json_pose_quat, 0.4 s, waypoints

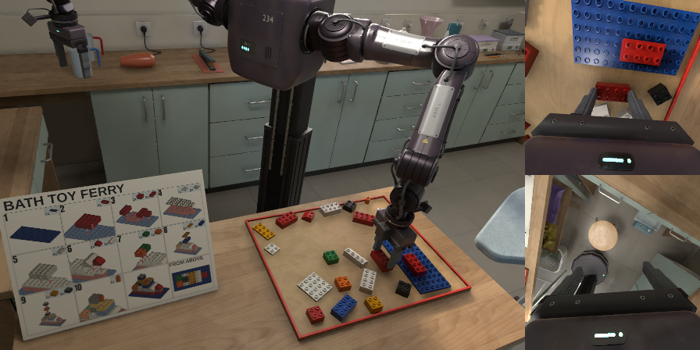R 513 -368 362, 0 0 -100, 0 -100 0, 110. L 252 566 44, 0 0 -100, 55 84 0, 57. Base. Camera 1053 685 779, -68 -46 -57, -60 79 8
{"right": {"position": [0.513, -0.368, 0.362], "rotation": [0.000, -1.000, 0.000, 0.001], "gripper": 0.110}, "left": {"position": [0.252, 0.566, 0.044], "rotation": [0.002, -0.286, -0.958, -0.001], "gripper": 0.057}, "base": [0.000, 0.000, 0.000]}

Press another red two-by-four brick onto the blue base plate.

{"right": {"position": [0.512, -0.368, 0.362], "rotation": [0.001, -1.000, 0.000, 0.001]}, "left": {"position": [0.227, 0.598, 0.077], "rotation": [-0.001, -0.291, -0.957, 0.001], "gripper": 0.051}}
